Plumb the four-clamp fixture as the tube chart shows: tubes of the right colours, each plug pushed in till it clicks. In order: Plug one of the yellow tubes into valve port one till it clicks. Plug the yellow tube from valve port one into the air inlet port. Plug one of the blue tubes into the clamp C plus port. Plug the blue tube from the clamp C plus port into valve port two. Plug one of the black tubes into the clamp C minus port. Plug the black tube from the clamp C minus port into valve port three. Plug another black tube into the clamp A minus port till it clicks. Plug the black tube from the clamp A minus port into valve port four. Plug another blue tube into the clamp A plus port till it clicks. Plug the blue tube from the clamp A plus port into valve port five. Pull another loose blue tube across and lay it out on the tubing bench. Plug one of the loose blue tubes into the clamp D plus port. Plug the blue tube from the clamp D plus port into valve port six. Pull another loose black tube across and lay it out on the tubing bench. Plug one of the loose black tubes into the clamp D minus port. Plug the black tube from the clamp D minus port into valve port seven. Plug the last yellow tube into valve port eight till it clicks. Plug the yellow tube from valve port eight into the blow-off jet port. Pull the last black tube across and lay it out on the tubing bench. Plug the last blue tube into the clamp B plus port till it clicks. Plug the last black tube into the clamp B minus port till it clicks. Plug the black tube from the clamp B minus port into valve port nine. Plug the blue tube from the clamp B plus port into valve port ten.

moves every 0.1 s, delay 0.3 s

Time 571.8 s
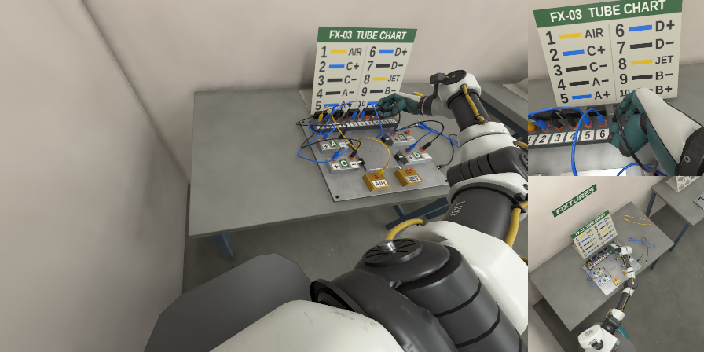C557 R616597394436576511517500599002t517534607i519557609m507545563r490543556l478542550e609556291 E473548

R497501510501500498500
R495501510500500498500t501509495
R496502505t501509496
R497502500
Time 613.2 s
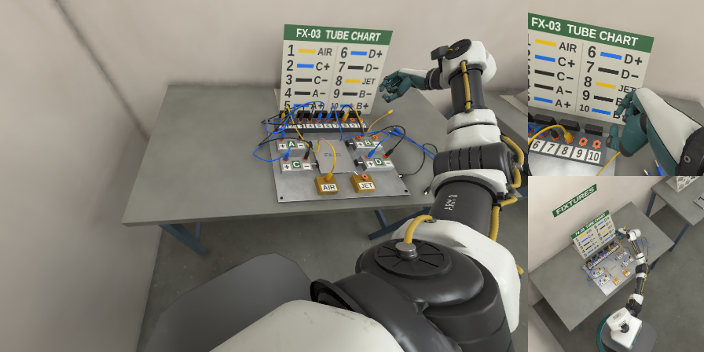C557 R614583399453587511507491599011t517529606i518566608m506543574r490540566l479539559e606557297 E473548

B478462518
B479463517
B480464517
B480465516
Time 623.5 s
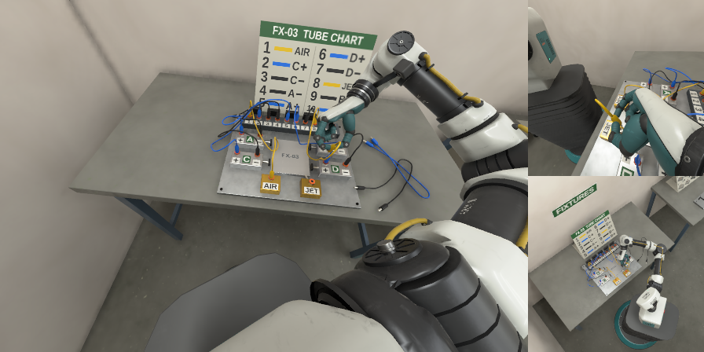C557 R547581320501568427400502499001t517535606i520558608m506545563r490543556l478542551e611550289 E473548

R498527498495505499500t504511495i501488492
R499516498498503499500t504513494i501486491
R499507498t503509496i501490494
R499502499t501507497i501493496
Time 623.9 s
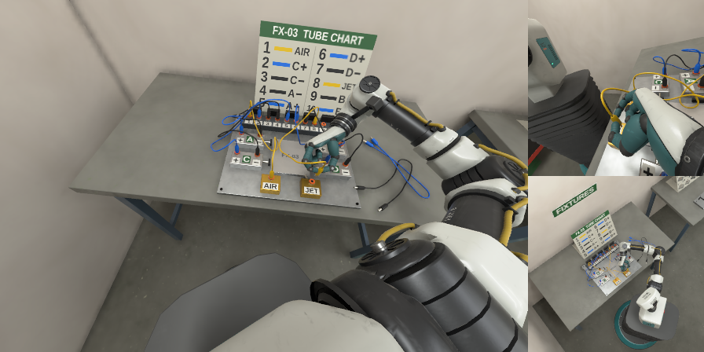C557 R544596316497556417400500504001t518535606i520558608m506545563r490543556l478542551e609562288 E473548

hold
hold
Rt500508496
hold
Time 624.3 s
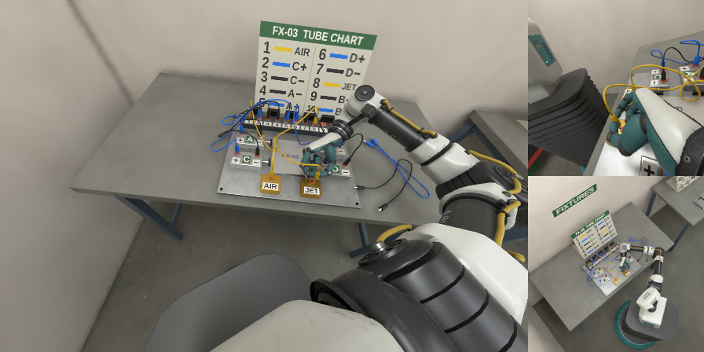C557 R544598316496556417400500505002t519534607i519557608m506545563r490543556l478542551e609563288 E473548

R500498498
hold
hold
R499500502499501501500
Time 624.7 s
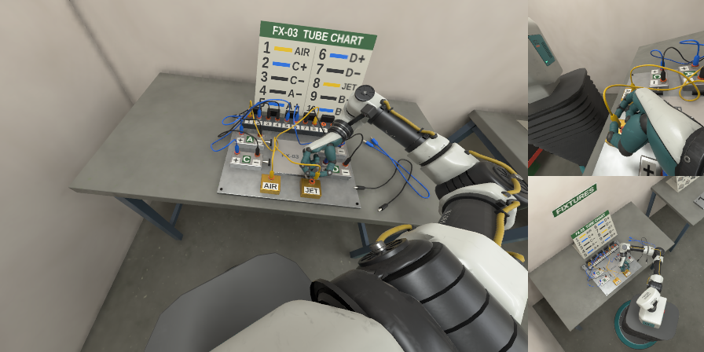C557 R544598316496556417400500505002t519534607i519557608m506545563r490543556l478542551e609563288 E473548

R499503504498501502500
R499504503
R499503501
R499501499
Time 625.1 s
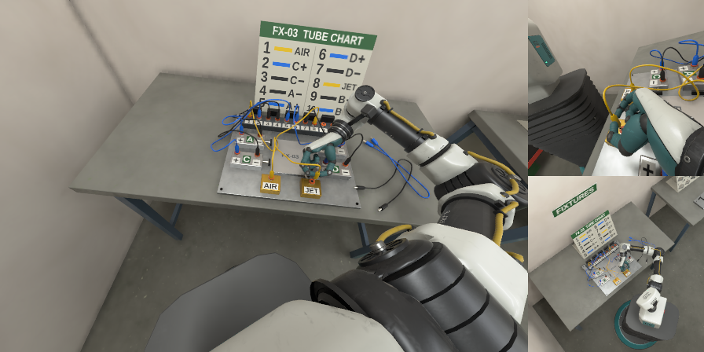C557 R544599317495555417400499506002t519534607i519557608m506545563r490543556l478542551e608566288 E473548

hold
hold
hold
hold
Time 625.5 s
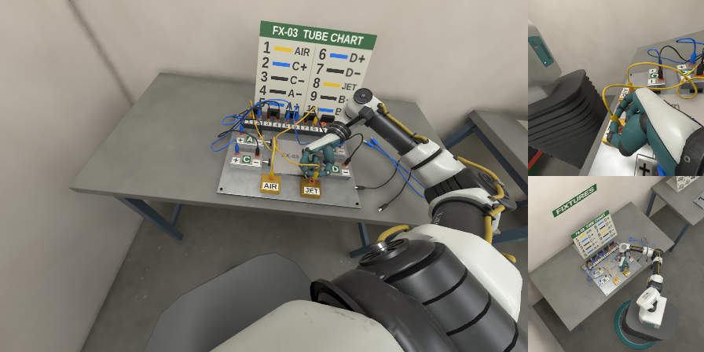C557 R544600317494554416400498506002t519534607i519557608m506545563r490543556l478542551e608569288 E473548

hold
R500499500
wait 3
R499499498498500502500
R499499497496500504500
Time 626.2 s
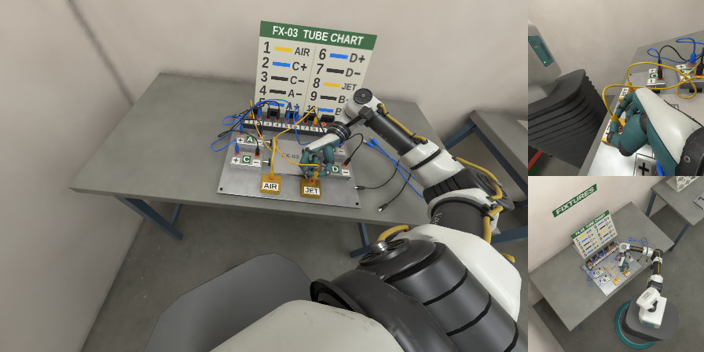C557 R544600318494554416400498506002t519534607i519557608m506545563r490543556l478542551e607569288 E473548

R499499497496500503500
hold
hold
hold
hold
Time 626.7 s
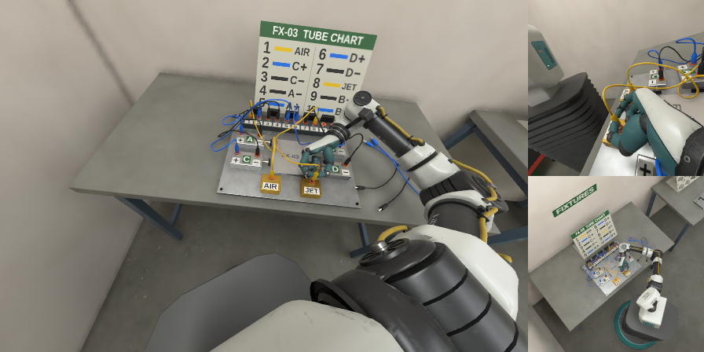C557 R544600317492551414400495506002t519534607i519557608m506545563r490543556l478542551e607571288 E473548

R500498499499500500500
R500499499
R500501499
R499502499
R499501498
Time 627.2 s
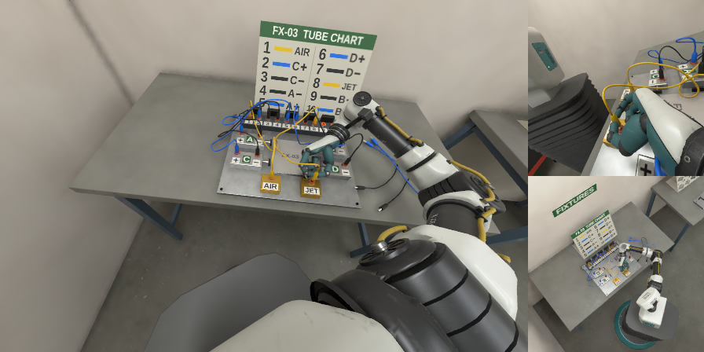C557 R544600317492549413400495506002t519534607i519557608m506545563r490543556l478542551e606572288 E473548

R499500498
R501500499
hold
R500500500t499508496
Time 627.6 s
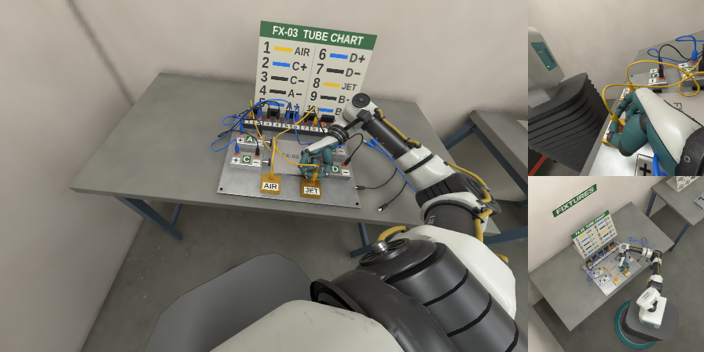C557 R544601317492549413400495506002t519534607i519557608m506545563r490543556l478542551e606573288 E473548

R499500499i501492496
R499501499t499510495i501491495
R500501498t500512494i502489494
R500502498t500513493i503488493
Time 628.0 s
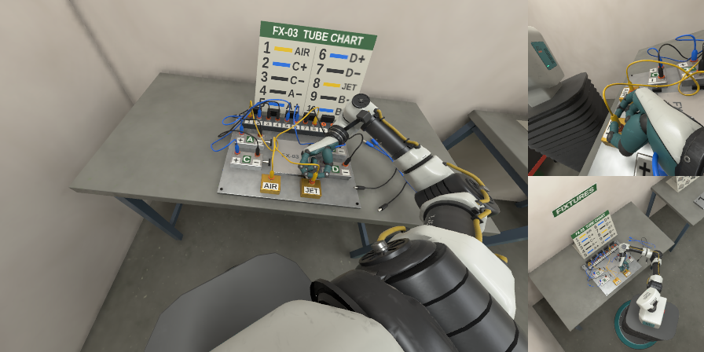C557 R544602317492549413400495506002t519534607i519557608m506545563r490543556l478542551e606574288 E473548

R500502499t500515492i503486492
R499501499t500516491i501486491
hold
R500499499i503485490
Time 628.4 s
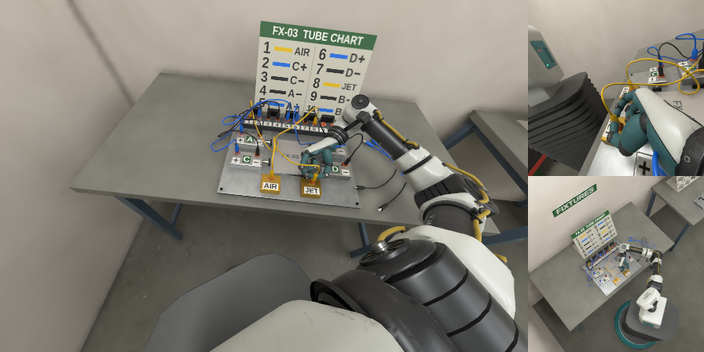C557 R544603317493550413400495506002t519534607i522557608m506545563r490543556l478542551e605574288 E473548

hold
hold
hold
hold
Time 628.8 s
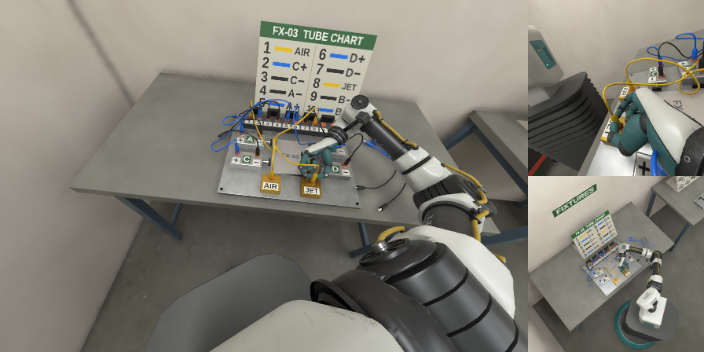C557 R544603317492549413400495506002t519534607i519557608m506545563r490543556l478542551e606574288 E473548

hold
R498500498t500514492i501487492
R498501498t500511494i501490494
R498503499t499512493i500489493
R498504499t500515492i500488492
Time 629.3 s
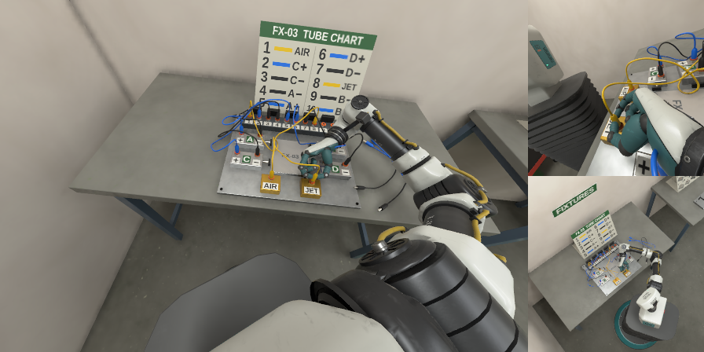C557 R544603317492549413400495506002t519534607i520557608m506545563r490543556l478542551e605574288 E473548

R499506499t500517490i502485490
R500506500t500519489i504483489
R500505500t499521487i504482488
R500504499t498523485i504480486
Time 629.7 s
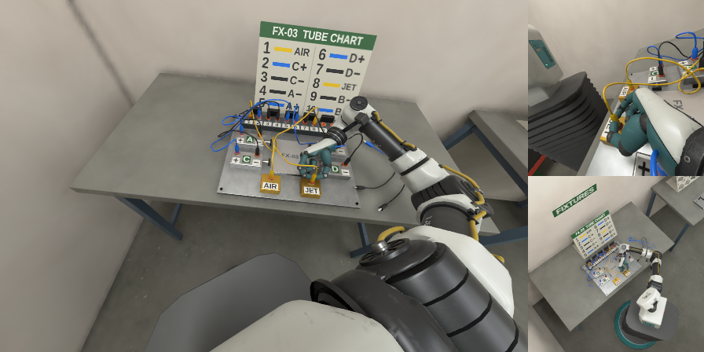C557 R544604318492550413400495506002t520534607i518557608m506545563r490543556l478542551e605576288 E473548

R500504499
R500504500500500500500t498522485
Rt499522485
hold
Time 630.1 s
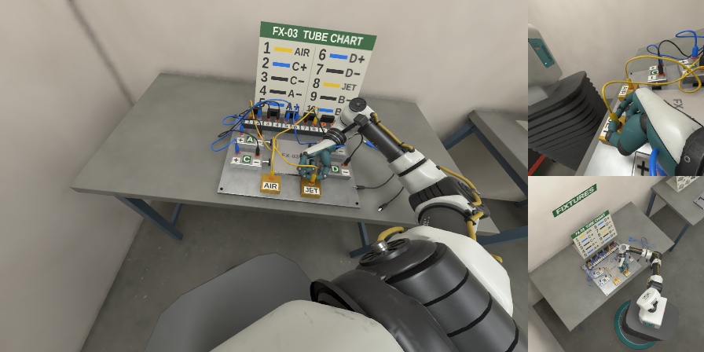C557 R544605318492550414400495506001t522535606i519557607m506545563r490543556l478542551e605577288 E473548

hold
R500505499
R500507499
hold
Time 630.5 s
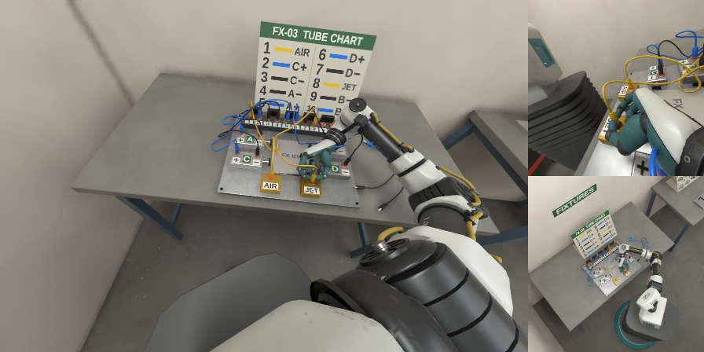C557 R544605318492550414400494506001t523535606i519557607m506545563r490543556l478542551e605577288 E473548

hold
hold
R499502499500500500500t498511494i502489494
R499498498t499500500i500499500
